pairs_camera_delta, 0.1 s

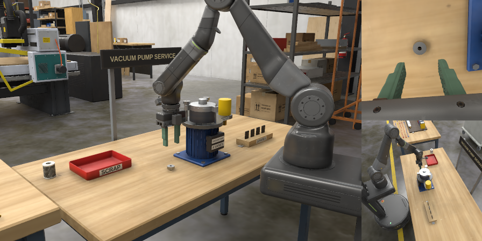R -37 81 1279, 0 97 25, 75 -16 64, 46. Base. Camera 514, 0 -97 -25

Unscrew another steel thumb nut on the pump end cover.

position x=+5 y=-51 z=-6 rotation rx=+0.0 ry=+21.3 rz=+5.5 | base forward=+0 left=+0 turn_left=+0.0
